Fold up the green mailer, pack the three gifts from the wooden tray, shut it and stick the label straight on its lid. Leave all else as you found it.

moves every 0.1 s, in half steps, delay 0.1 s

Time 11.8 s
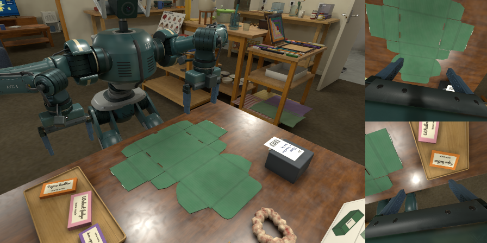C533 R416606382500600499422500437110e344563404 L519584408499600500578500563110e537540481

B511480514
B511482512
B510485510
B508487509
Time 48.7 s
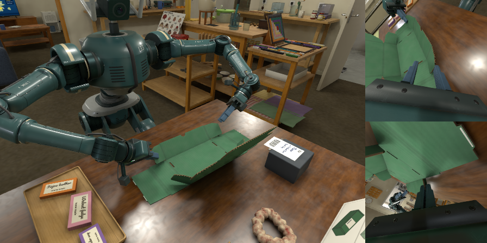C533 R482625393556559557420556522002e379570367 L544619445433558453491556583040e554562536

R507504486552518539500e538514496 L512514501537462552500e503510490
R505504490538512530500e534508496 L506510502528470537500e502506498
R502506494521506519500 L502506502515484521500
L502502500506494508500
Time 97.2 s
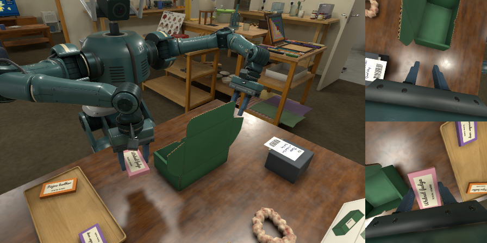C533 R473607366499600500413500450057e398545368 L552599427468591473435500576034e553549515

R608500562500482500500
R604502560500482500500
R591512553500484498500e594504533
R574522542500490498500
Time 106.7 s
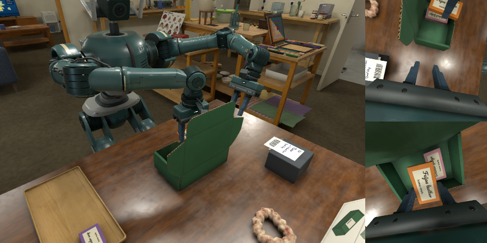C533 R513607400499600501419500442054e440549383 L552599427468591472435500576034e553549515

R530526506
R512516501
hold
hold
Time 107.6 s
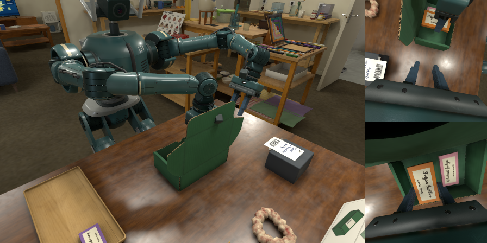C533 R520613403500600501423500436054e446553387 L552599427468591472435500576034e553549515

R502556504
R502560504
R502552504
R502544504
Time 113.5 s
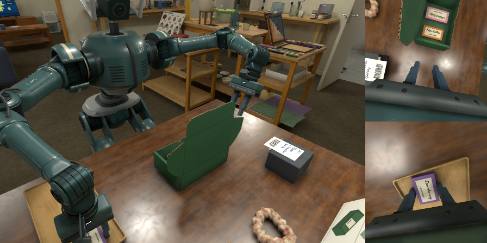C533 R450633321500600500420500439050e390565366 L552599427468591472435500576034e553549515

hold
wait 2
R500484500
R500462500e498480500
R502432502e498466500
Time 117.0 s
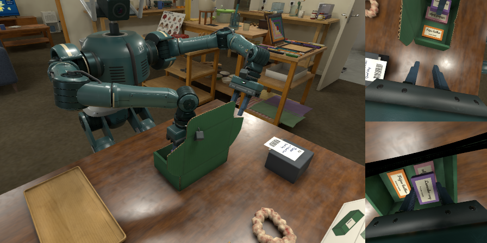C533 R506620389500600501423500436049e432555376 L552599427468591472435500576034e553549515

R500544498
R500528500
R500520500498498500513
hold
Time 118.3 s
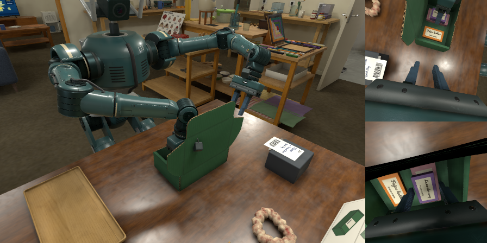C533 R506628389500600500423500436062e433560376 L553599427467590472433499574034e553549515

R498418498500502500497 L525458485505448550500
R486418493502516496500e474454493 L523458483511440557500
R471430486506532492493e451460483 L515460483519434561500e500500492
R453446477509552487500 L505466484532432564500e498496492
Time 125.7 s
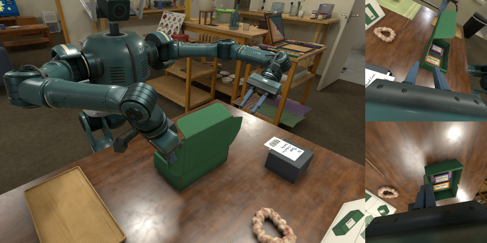C533 R497594358529593524435500576002e410550369 L559589414442564450430491571035e554560507

L493516486522514457500
L491514490520504471500
L494508496513500485500
L498502498
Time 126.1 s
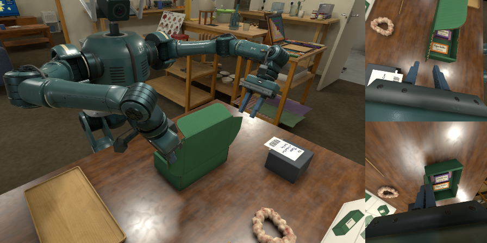C533 R497594358529593524435500576002e410550369 L558592412458584466436499576035e551553499

hold
hold
hold
L492506496502500496496
L483512491505500490488
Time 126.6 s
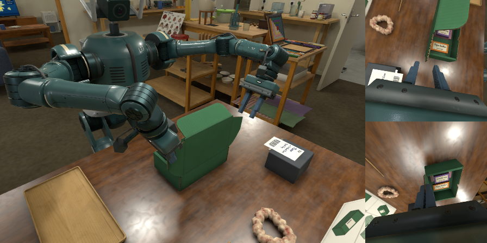C533 R497594358529593524435500576002e410550369 L558592412459585467436499576035e551552498

L473518485511498485500
L471520482513498483491
L475518485511500485500
L486512493507500490493
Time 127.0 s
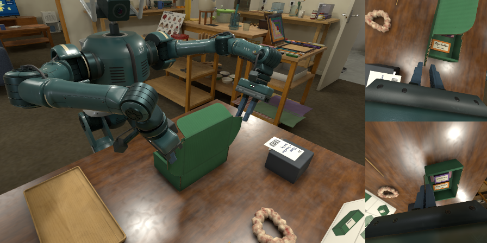C533 R497594358529593524435500576002e410550369 L553595409468590472435500576015e550550496

L494506496
R498500500500502500500 L496502498500498498494
R494502506498516500500 L492500504498484500500e505486524
R491502515498534500500 L486500509496466498500
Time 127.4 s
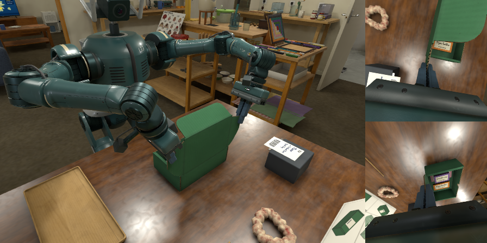C533 R497594358529593524436501577002e410550369 L551597408472593476434500576003e549549494

R487504525496558498500 L477500515492442498500
R486504533496576496500 L469500518490424499500
R488506539496584496500e454464507 L463502514488416499500
R494506538498584496500e479456513 L463502510488418501500e490448533
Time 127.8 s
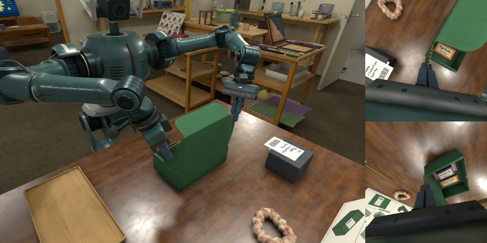C533 R495594361538592511462505593002e398546368 L548597411483593466414503552002e551544505

R498506538500580494500e501454514 L464502506488422503500e481444511
R502506536500578492500 L464502502488424503500
R506508534499578490500 L464504498484424503500
R508510534497576486500 L462506496482424503500e480474465
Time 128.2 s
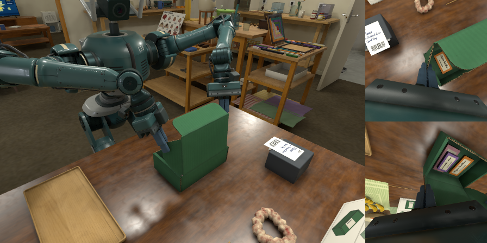C533 R494595370543589482529506596002e396537371 L540598413511589457401506486002e548533509

R508512534495574482500e553490509 L462510498476428501500e490502459
R504518534486566473500e554504505 L464518502468436496500e494512456
R498528532476552465500 L466528508457450488500
R485538527462524462500 L473540518453478475500
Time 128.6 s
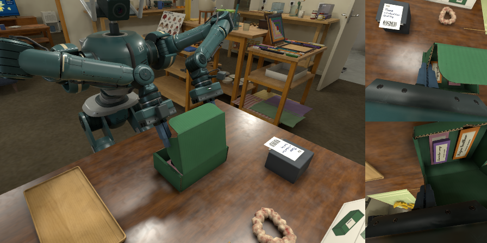C533 R495598377540580456574500567002e406534373 L533600413539580455422502438002e544531500

R479540521454500466500 L479542525456502466500
R481534515459486478500 L487536523470514468500e507538478
R484524507469486490500 L493526516483516475500e503526484
R492512502484492497500 L494514508491510488500
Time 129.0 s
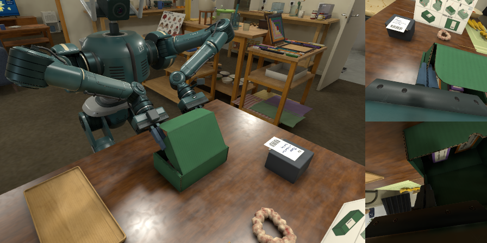C533 R491605382555553435577499564002e413539373 L529608417557552436425500434002e545538493

L496506504498504498500
R502500498500500500500
hold
hold
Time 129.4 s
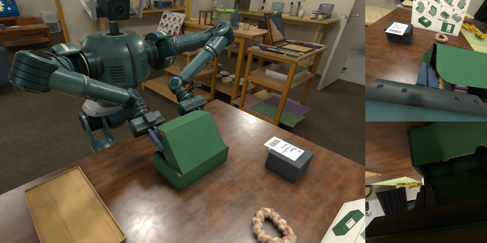C533 R490607382559547434574502567002e415541372 L529609418558546432423503436002e545540492

R500500500500500502510
R500500500500498502517
R496500502
R492498506502498504509
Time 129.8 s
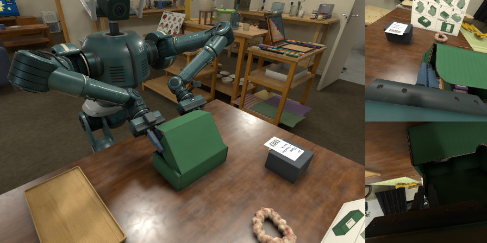C533 R490607382559547434574502568017e414541372 L528609418557546432423503437002e545540492

R483494519506500506500e492482504
R474488532512502507500
R466484540519504511500
R460482540525504515494
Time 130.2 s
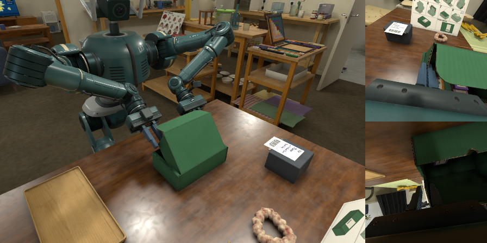C533 R486605387556554437574501567021e412538373 L528609418557546432422503437002e545540492

R460482540529500520500e456470504
R462482538535498522491e444470505
R470478538539496524500e438472503
R482472537543494524500
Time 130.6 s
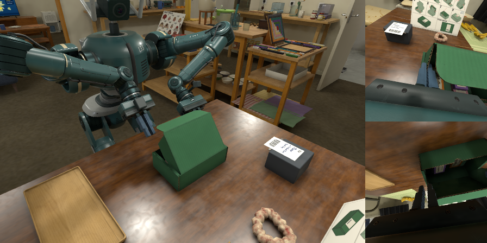C533 R477601395547574452574497567009e403532373 L528609418557546432422503437002e545540492

R508458536545492524500
R532448534545492520491
R552452533541492516500
R566468528537494512500
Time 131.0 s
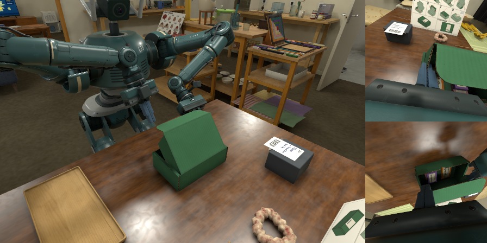C533 R480591403536591480571486569000e397529374 L528609418557546432422503437002e545540492

R577486522531496508500
R581500516524498505500
R569512512516498501500
R550522507510498501500
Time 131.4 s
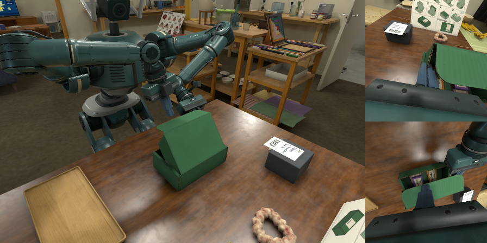C533 R496589408531595501570477567000e409532375 L528609418557546432422503437002e545540492

R528526504506498500500
R510524501
R500514498
Re498496502
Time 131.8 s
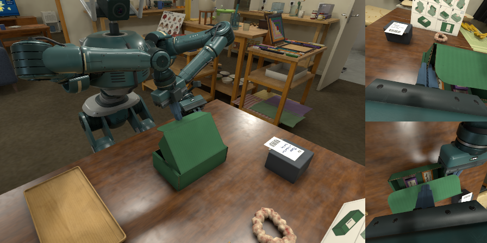C533 R501593408531595505569474567000e416535375 L528609418557546432422503437002e545540492

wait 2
R500500500
hold
L500502500500500502510
L502500500500500502507
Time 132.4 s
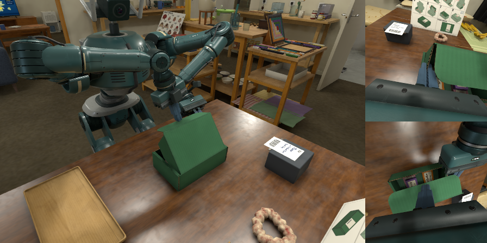C533 R501594408531595505570474567000e416535375 L528609418557546432422503437002e545540492

L502500500502502502515
L500496500
L496496504502502502510
L487492517506500508500
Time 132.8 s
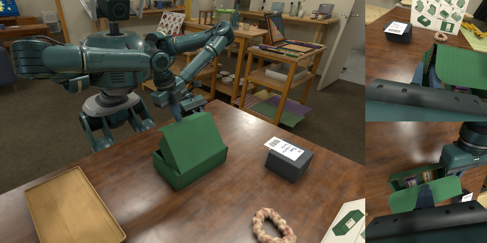C533 R501594408531595504570474567000e416535375 L528609418556547432422503437018e545539493

L478488531511498511500
L474484541513496513500e497470524
L482486545515496515494e500470534
L506488544513496513500e507478554
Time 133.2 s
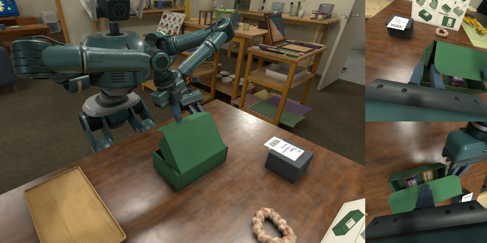C533 R501594408531595504570474567000e416535375 L524607424553555436423501437021e545536497

L530492538513498513489e512488573
L545488522517500515500e515494585
L552476497519504521491e513504581
L552464469524506529500e501494550
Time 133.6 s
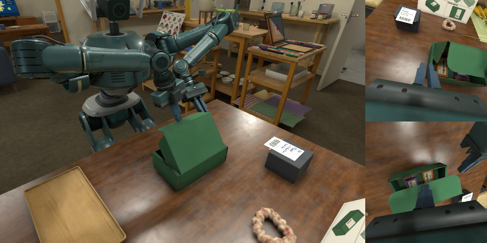C533 R501594408531595504570474567000e416534375 L529605432548567443424500436009e548532511

L549460445528506535500e494484508
L542468430532506540500e492490462
L534484428536506544500
L526496428536506544500
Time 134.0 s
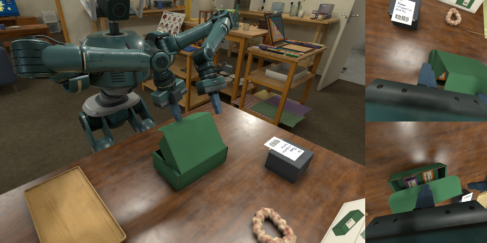C533 R501594408531595504570474567000e416534375 L539598422526586457422493438000e547531514

L516500431532506542500
L492508428526504539500
L464516428518502531500
L440524429509502524500
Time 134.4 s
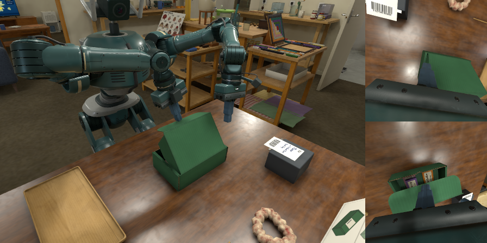C533 R501594408531595504570474567000e416534375 L542597407495598479423483438000e545537493

L428528432503500518500
L431528446501500510500
L438526463500500506500
L455520480
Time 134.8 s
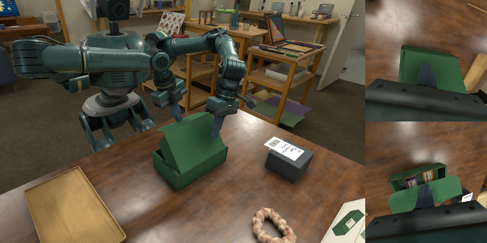C533 R501594408531595505570474567000e416534375 L528603393481597483426475438000e538544477

L469516490
L486508497
hold
L500500500
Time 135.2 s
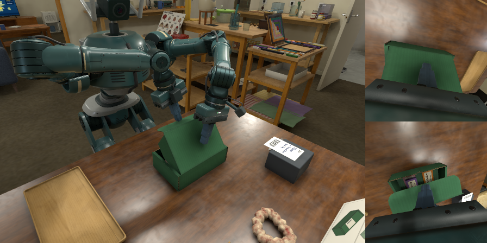C533 R501594408531595505570474567000e416534375 L521606390481597484426475438000e536545473

hold
hold
hold
R500508502500502500500 L498502502
R500516506500504500500 L494504504
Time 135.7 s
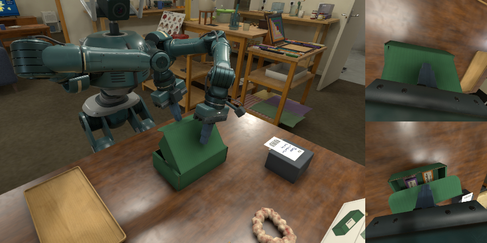C533 R501594408531595504570474567000e416534375 L521606390481597483426474438000e536545473

R498524508 L494506506
R500530506 L494508506
R502536502 L494508506
R504536498 L494510506
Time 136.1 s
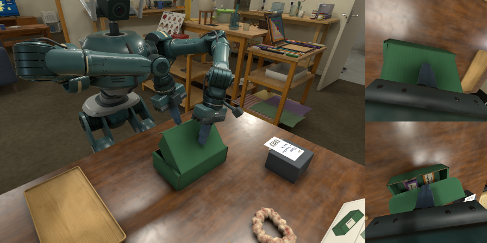C533 R501598409531595504571474566000e417536375 L520607391481597483426474438000e537545474

R506534496 L494512506
R506534494 L492514508
R506528496 L492514506
R504520498500502500500 L494512506
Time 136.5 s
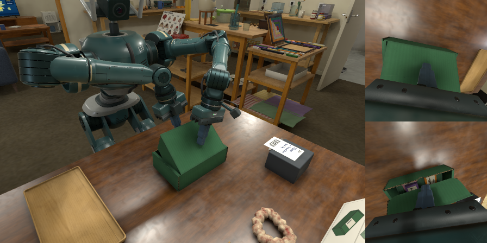C533 R502605409531595504571474566000e418539374 L519609392481597483426474438000e537545475

R502510498 L496510504
R500504498500500500500
hold
hold
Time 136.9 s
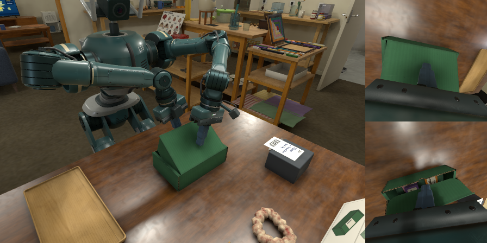C533 R502608409531595504571474565000e419540374 L518610393481597483426474438000e538545476

R500506500 L496512504
R496514502 L494518506
R490522509 L492526508
R487522511 L492530508
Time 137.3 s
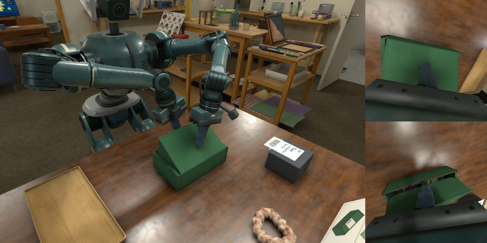C533 R501610409530595504571474566000e419541374 L517612394481597483426474438000e538546476

R477512513 L494528506
R469496514 L496526504
R463482512 L498520502
R463474512 L498516500e500502502
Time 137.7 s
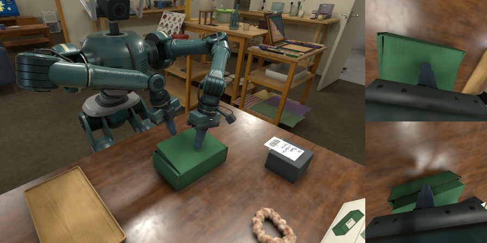C533 R496611412531595504571474565000e417541373 L516616395481597483426474438000e539547476

R470478510 L500518500e498500498
R480486505 L500520500
R492494500 L500520500
R498498500 L500516500
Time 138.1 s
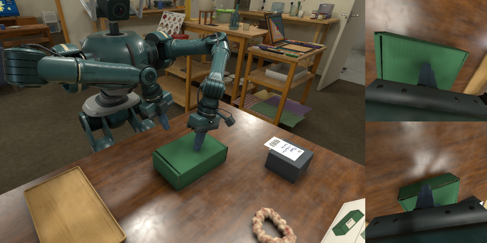C533 R490607413531595504571474565000e411538372 L516618395481597483426474438000e539547476

hold
L500508498
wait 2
R500490498 L500490500
R500476498e494484504 L500470500
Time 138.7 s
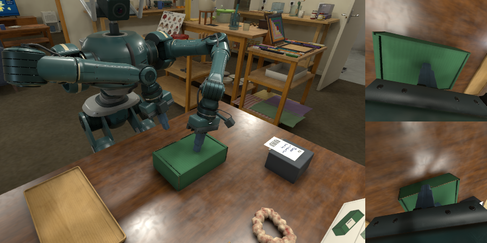C533 R490607414531595504571474566000e411538372 L516619395481597483426474438000e539548476

R500460494e488478507 L504442500498502498500
R499456484500500502500 L508430504494506496510
R498468456502500504500 L523442513489516487508
R496484426504500506500 L537460520485528477510
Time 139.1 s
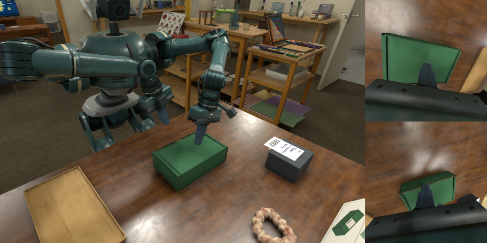C533 R490601413530595504571475566000e409535373 L517611395481597483425475439000e539543478

R493498404506500508500 L549476523480536469500
R492504392507500510500 L556486527478540465509
R492506388507500510500 L560488529480540461500
R492506388507502510500 L560488529484540459506
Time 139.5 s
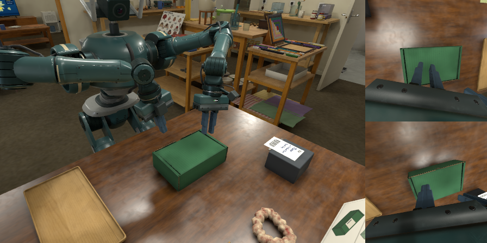C533 R489598393525596508572476565000e402540370 L526603401496596472408485463020e543538489

R490506388507502510500 L558488529486540459500
R490506392505500510500 L560488529488540457509
R493506412502500508500 L572492530489542451500e513490555
R496504436502500504500 L584498529491544442511e511494555
